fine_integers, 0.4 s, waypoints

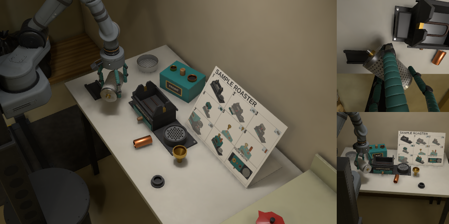R 437 -50 125, 0 0 -100, 73 -69 0, 103. Base. Camera -123 -1347 1368, 38 59 -71, 84 -54 0
43720,-5013,12470,-28852,-12419,82,10350,0,0,0

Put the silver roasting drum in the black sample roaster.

50713,-12682,20031,-25453,-18404,47,9505,-3,-9,0
